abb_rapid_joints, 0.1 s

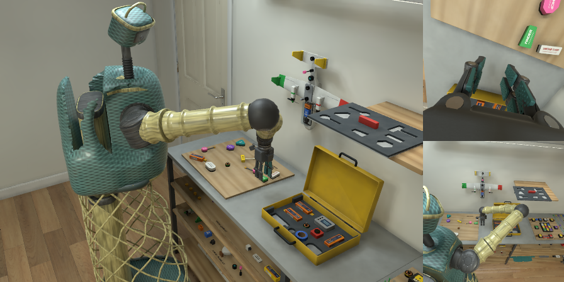R joints 110 33 49 115 -87 -56 -36, 649 -108 124, 1 -1 -100, 94 35 1, 44. Torso joints 792. Base. Camera 81 -1703 1188, 17 87 -46, 98 -20 -2
MoveAbsJ [109.9,33.0,48.7,114.6,-86.8,-56.4,-35.8], vmax, fine, tool0;
g_MoveTo 43.6;
Set_torso [791.5];
Set_base [0.0,0.0,0.0];

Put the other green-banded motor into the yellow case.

MoveAbsJ [109.0,28.3,50.8,115.3,-86.4,-56.7,-30.9], vmax, fine, tool0;
Set_torso [790.4];
